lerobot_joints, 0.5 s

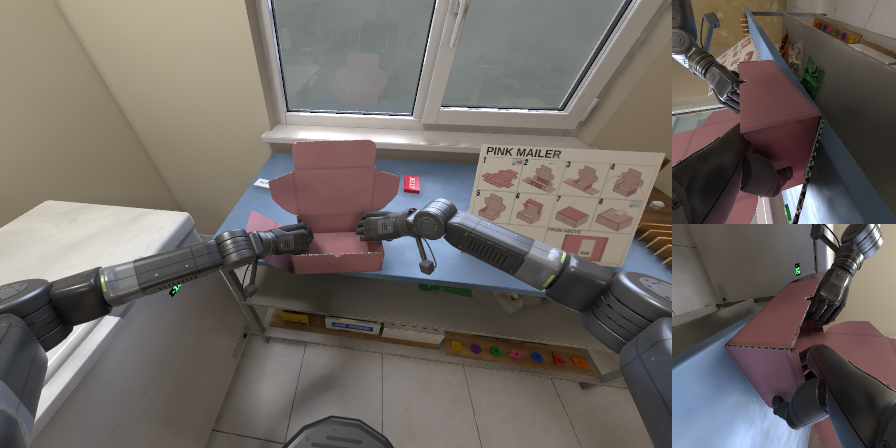R joints 75 33 -81 86 77 -38 -62, 608 -46 44, 64 4 -77, -13 99 -5, 18, tips 15 33 122, 21 65 124, 4 66 124, -13 66 122, -27 68 109. L joints 64 54 -79 104 39 -22 -31, 579 169 35, 80 7 -60, -9 100 0, 0, tips 14 -41 123, 20 -53 125, 3 -52 124, -12 -51 121, -29 -50 109. Torso joints 231. Base. Head 6 38. Camera 127 9 543, 72 8 -69, 11 -99 -1
{"right_j1.pos": 75.5, "right_j2.pos": 32.6, "right_j3.pos": -80.6, "right_j4.pos": 85.9, "right_j5.pos": 77.4, "right_j6.pos": -37.5, "right_j7.pos": -61.9, "right_grip.pos": 19, "right_thumb_x.pos": 15.4, "right_thumb_y.pos": 32.6, "right_thumb_z.pos": 122.2, "right_index_x.pos": 20.5, "right_index_y.pos": 65.1, "right_index_z.pos": 124.2, "right_middle_x.pos": 4.3, "right_middle_y.pos": 66.2, "right_middle_z.pos": 123.7, "right_ring_x.pos": -12.9, "right_ring_y.pos": 66.0, "right_ring_z.pos": 122.0, "right_little_x.pos": -27.4, "right_little_y.pos": 68.0, "right_little_z.pos": 108.9, "left_j1.pos": 64.3, "left_j2.pos": 53.9, "left_j3.pos": -79.1, "left_j4.pos": 104.3, "left_j5.pos": 38.6, "left_j6.pos": -22.1, "left_j7.pos": -31.4, "left_grip.pos": 0, "left_thumb_x.pos": 13.5, "left_thumb_y.pos": -40.7, "left_thumb_z.pos": 122.7, "left_index_x.pos": 20.0, "left_index_y.pos": -52.5, "left_index_z.pos": 125.4, "left_middle_x.pos": 3.0, "left_middle_y.pos": -51.6, "left_middle_z.pos": 124.2, "left_ring_x.pos": -12.2, "left_ring_y.pos": -50.7, "left_ring_z.pos": 120.7, "left_little_x.pos": -29.0, "left_little_y.pos": -49.8, "left_little_z.pos": 109.4, "t1.pos": 231.1, "forward.pos": 0.0, "left.pos": 0.0, "turn_left.pos": 0.0, "pan.pos": 6.1, "tilt.pos": 38.1}

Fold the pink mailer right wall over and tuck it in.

{"right_j1.pos": 73.4, "right_j2.pos": 34.5, "right_j3.pos": -79.1, "right_j4.pos": 86.4, "right_j5.pos": 79.9, "right_j6.pos": -33.7, "right_j7.pos": -66.0, "right_grip.pos": 0, "right_thumb_x.pos": 17.0, "right_thumb_y.pos": 50.2, "right_thumb_z.pos": 117.8, "right_index_x.pos": 20.1, "right_index_y.pos": 50.2, "right_index_z.pos": 120.5, "right_middle_x.pos": 4.3, "right_middle_y.pos": 58.5, "right_middle_z.pos": 122.8, "right_ring_x.pos": -12.9, "right_ring_y.pos": 60.9, "right_ring_z.pos": 122.0, "right_little_x.pos": -27.5, "right_little_y.pos": 62.2, "right_little_z.pos": 108.9, "left_j1.pos": 63.0, "left_j2.pos": 54.0, "left_j3.pos": -77.9, "left_j4.pos": 105.0, "left_j5.pos": 36.6, "left_j6.pos": -22.5, "left_j7.pos": -30.4, "left_grip.pos": 0, "left_thumb_x.pos": 20.7, "left_thumb_y.pos": -77.7, "left_thumb_z.pos": 100.1, "left_index_x.pos": 19.3, "left_index_y.pos": -29.6, "left_index_z.pos": 113.6, "left_middle_x.pos": 4.6, "left_middle_y.pos": -41.8, "left_middle_z.pos": 118.5, "left_ring_x.pos": -12.1, "left_ring_y.pos": -46.7, "left_ring_z.pos": 118.9, "left_little_x.pos": -27.2, "left_little_y.pos": -47.9, "left_little_z.pos": 108.6, "t1.pos": 231.1, "forward.pos": 0.0, "left.pos": 0.0, "turn_left.pos": 0.0, "pan.pos": 6.1, "tilt.pos": 38.1}
